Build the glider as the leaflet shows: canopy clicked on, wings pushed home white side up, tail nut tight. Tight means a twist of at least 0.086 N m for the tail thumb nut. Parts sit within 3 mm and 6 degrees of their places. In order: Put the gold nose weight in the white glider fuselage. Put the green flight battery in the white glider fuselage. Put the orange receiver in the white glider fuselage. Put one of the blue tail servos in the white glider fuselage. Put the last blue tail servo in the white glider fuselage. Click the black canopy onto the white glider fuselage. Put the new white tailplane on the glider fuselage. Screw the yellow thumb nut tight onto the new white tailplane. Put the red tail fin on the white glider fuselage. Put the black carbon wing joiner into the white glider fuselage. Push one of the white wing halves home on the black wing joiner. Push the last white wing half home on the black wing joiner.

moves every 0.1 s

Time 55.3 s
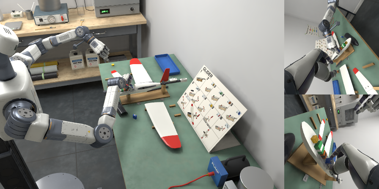C538 R482723551558576529475483595008t515531624i515564625m507545563r490542556l478542551e450709436 L442691586554581521455507589013t515472624i515433625m506456574r490460566l479461560e331677600

R501500501495501504500
R502500502494501506500
R502500502494500506500
R502500501494500506500
R502500501494500506500
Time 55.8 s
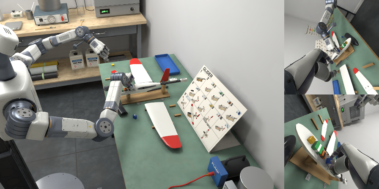C538 R483723552550584520477490597008t515532624i515564625m507545563r490542556l478542551e451704441 L442691586554581521455507589013t515472624i515433625m506456574r490460566l479461560e331677600

R502500502494500505500
R502500502494500505500
R502500501494500506500
R502500501494500506500
R502501502495500505500
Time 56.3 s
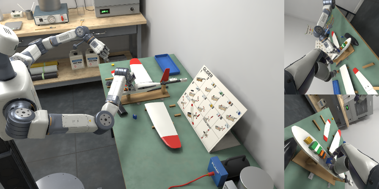C538 R483724553541590511477499597008t515532624i515565625m507545563r490542556l478542551e452698447 L442691586554581521455507589013t515472624i515433625m506456574r490460566l479461560e331677600

R502501502495500504500
R501502501
R501503501499500501500
hold
hold
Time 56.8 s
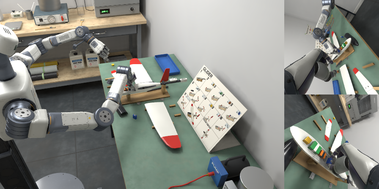C538 R484724553538592508477502597008t514532624i515564625m507545563r490542556l478542551e451696450 L442691586554581521455507589013t515472624i515433625m506456574r490460566l479461560e331677600

hold
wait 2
Rt501506498i501493498
Rt500499500i500499500
Rt500498500i500502500
Rt500496500i500504500
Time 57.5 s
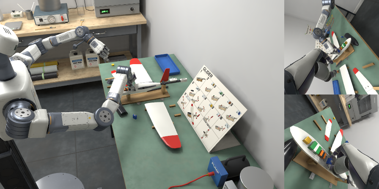C538 R484725553539592508477502597011t514530624i515566625m507545563r490542556l478542551e451696450 L442691586554581521455507589013t515472624i515433625m506456574r490460566l479461560e331677600

Rt501493500i500506500m500500502r500499502l500499501
Rt501493500i500507500m500499506r500497503l501498505
Rt501496500i500508500m500500506r500499506l500499504
Ri500508501r500499504l501498506
Ri500508501m500499505r500500503
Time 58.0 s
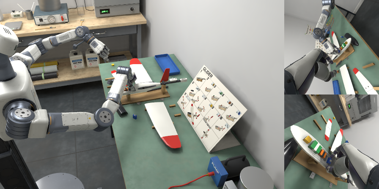C538 R484725553539592508477501597018t515523624i516568624m507545569r490540561l478540555e451696450 L442691586554581521455507589013t515472624i515433625m506456574r490460566l479461560e331677600

Ri500509501r500500502l501499504
R499497502i499509501m500499504r500500502
R498489501500499500500i499510502r500500502
R498483494501495498500t500497500i499509501r500500502
R499480480501489497500i500499500r500500502
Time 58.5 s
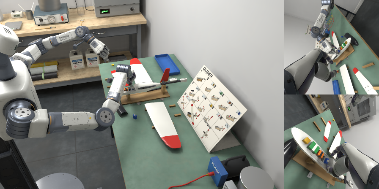C538 R483721552539591509474501597023t515523624i515579626m507543574r490540564l479539559e452695449 L442691586554581521455507589013t515472624i515433625m506456574r490460566l479461560e331677600

R501485467502484496500i500496499
R502494458502482496500i500495500
R502504453502482496500e509512451
R502511451503482496500
R502516450503481496500
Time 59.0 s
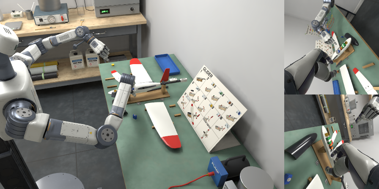C538 R484719529541587528443500582024t515520624i515574626m507544574r490540566l479539559e457700427 L442691586554581521455507589013t515472624i515433625m506456574r490460566l479461560e331677600

R503521450503481496500
R504526451504482497500
R505530455504483497500
R505529464503485498500
R504523477502490499500
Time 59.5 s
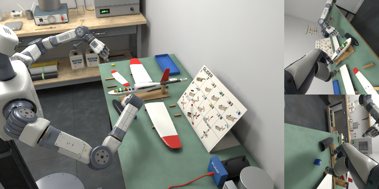C538 R486732508536582544423500563024t515520624i515574626m507544574r490540566l479539559e453709405 L442691586554581521455507589013t515472624i515433625m506456574r490460566l479461560e331677600

R503514488501494499500
R501506495
hold
R500500500
hold
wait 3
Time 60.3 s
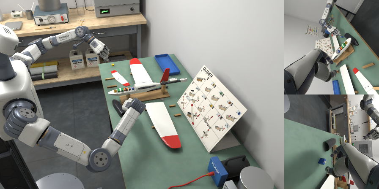C538 R486735505534582546419500559024t515520624i515574626m507544574r490540566l479539559e452710402 L442691586554581521455507589013t515472624i515433625m506456574r490460566l479461560e331677600

R501505501
R502510502500499500500
R502514503
R502515503
R501514502
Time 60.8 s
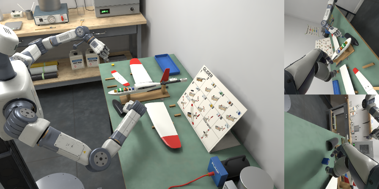C538 R487741506534582547419500558024t515520624i515574626m507544574r490540566l479539559e451711404 L442691586554581521455507589013t515472624i515433625m506456574r490460566l479461560e331677600

R501510501t500504501i500494500
R501506501
Rt500504500i500493500
Rt500506500i500493500
Rt500506500i501493500
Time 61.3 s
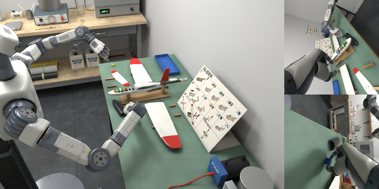C538 R488743507534582547419500558013t515526625i515565626m507544574r490540566l479539559e451712405 L442691586554581521455507589013t515472624i515433625m506456574r490460566l479461560e331677600

Rt500505500i501493500
Rt500505500i501493500
Rt500505498i500494498
R500501500t501510497i501490496m500500498r500501498l500500498
Rt501515495i502487495m500500497r500500497
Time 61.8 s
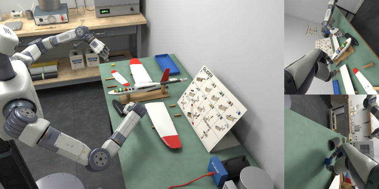C538 R488743507534582547419500558010t515528625i515562626m507544574r490540565l479539559e451713405 L442691586554581521455507589013t515472624i515433625m506456574r490460566l479461560e331677600

Rm500500497l501500497
Ri502487496m500500497r500500497
R500499500m500500497r500500497l501501497
R500493500m500500497
R500486500m500500497r500500497l500500498
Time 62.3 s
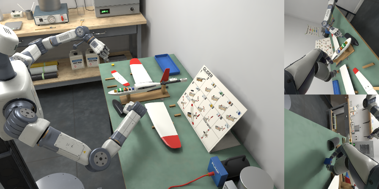C538 R488742507534582547419500558009t515529624i515562626m507544568r490540560l479540555e451712405 L442691586554581521455507589013t515472624i515433625m506456574r490460566l479461560e331677600

R500482500m500500497l500500498
R500483500
R500489500m500500497r500501498l500501498
hold
hold
Rm500501498r499501499l500501499
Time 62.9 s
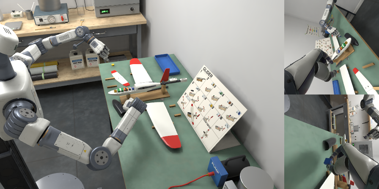C538 R488736507534582547419500558009t515529624i515562626m507545563r490541557l478541551e452710405 L442691586554581521455507589013t515472624i515433625m506456574r490460566l479461560e331677600

hold
hold
R499495503499503501500r500501499
R499489508499506503500
R498481516498510505500
R496476524498514507500
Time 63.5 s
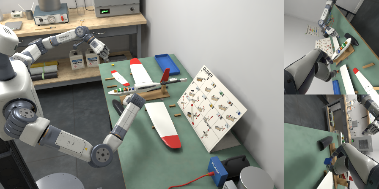C538 R487730511534585541426497567009t515529624i515562626m507545563r490542556l478541551e454708407 L442691586554581521455507589013t515472624i515433625m506456574r490460566l479461560e331677600

R495475531498516508500
R495478535499517508500
R494481539499518508500e505488530
R494484541500517509500
R494485543501517509500
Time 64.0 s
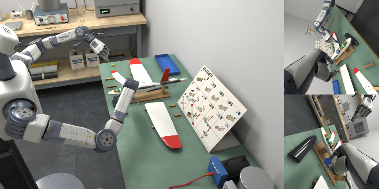C538 R484720531531591529452488587009t515529624i515562626m507545563r490542556l478541551e456703423 L442691586554581521455507589013t515472624i515433625m506456574r490460566l479461560e331677600

R494488544501518508500
R494492544502517508500
R494496542503516507500
R495502532502512505500
R497506520501508503500
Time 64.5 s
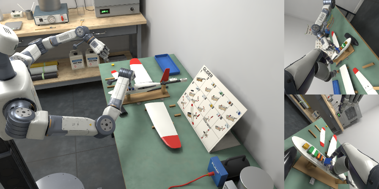C538 R481718551526594524478482596009t515529624i515562626m507545563r490542556l478541551e453699441 L442691586554581521455507589013t515472624i515433625m506456574r490460566l479461560e331677600

R499506509
R500502502501501500500
hold
hold
hold
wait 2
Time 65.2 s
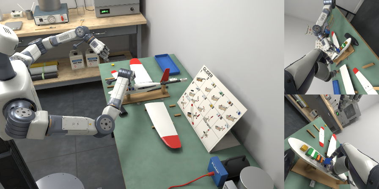C538 R481719552526593524480481596009t515529624i515562626m507545563r490542556l478541551e452700443 L442691586554581521455507589013t515472624i515433625m506456574r490460566l479461560e330677600

R500504500501499500500
R500507499502497501500
R501509499
R501507499
R501505499
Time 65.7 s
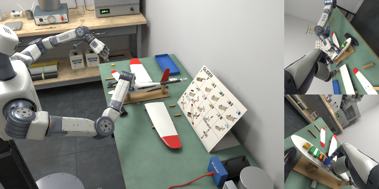C538 R481722552525593526478479595009t515529624i515562626m507545563r490542556l478541551e452702442 L442691586554581521455507589013t515472624i515433625m506456574r490460566l479461560e330677600

R502502499500500499500
R501501499499500497500
R499501500498500494500
R498501501497500493500
R497501501497500492500t502513497r500501500
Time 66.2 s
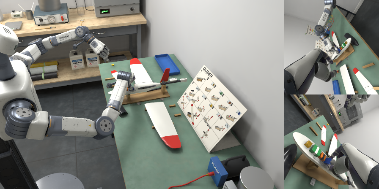C538 R481723552532592524476484596009t515530624i515562626m507545563r490542556l478541551e452702442 L442691586554581521455507589013t515472624i515433625m506456574r490460566l479461560e330677600

R497501501498500492500
R498501500498500492500
R497502501497500492500
R497502501497500492500
R497502501497500492500
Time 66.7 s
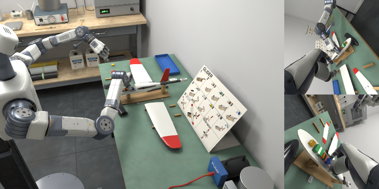C538 R480723552546587520474492596009t516529624i515562626m507545563r490543556l478541551e452702442 L442691586554581521455507589013t515472624i515433625m506456574r490460566l479461560e330677600

R498501501497500493500
R497501501498500493500
R497502501498500494500
R498504501499500496500
R499504501
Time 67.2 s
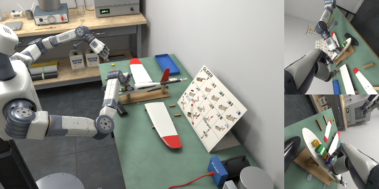C538 R479724552555582517474498597009t516529625i515562626m507545563r490543556l478541551e452702443 L442691586554581521455507589013t515472624i515433625m506456574r490460566l479461560e330677600

R499503500
hold
hold
hold
hold
Rt501506498i501493498
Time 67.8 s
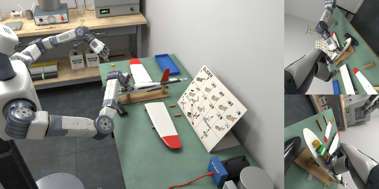C538 R479725552555582517474498596009t515530624i515562626m507545563r490543556l478541551e451702443 L442691586554581521455507589013t515472624i515433625m506456574r490460566l479461560e330677600

Rt501500500i500499500
Rt500498500i500502500
Rt500495500i500504500
Rt501492500i500508499m500500502r500499502l500499501
Rt501491500m500497504r500500504l501497503
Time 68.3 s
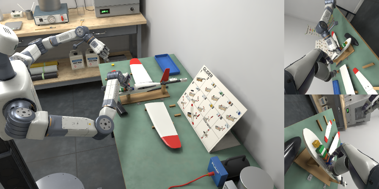C538 R479725552555582517474498596015t514526624i515567626m507545563r490543557l478541551e451702443 L442691586554581521455507589013t515472624i515433625m506456574r490460566l479461560e330677600

Ri500504500m500498508r500499504l500498505
Rt500500501m499499507r500497504l500499503
Rt500502500i500499500m499501506r500497504l500500502
Rm499501504r500499505l501500502
R499497500m500500502
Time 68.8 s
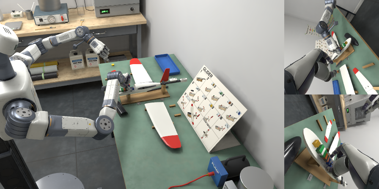C538 R479725552555582517474498597020t515522624i515571625m506543572r490540564l478539556e451702443 L442691586554581521455507589013t515472624i515433625m506456574r490460566l479461560e330677600

R498492500t500501500m500500502r500500502l500500502
R495487496r500500501l500500502
R489484489
R489488485l500500502
R494496487
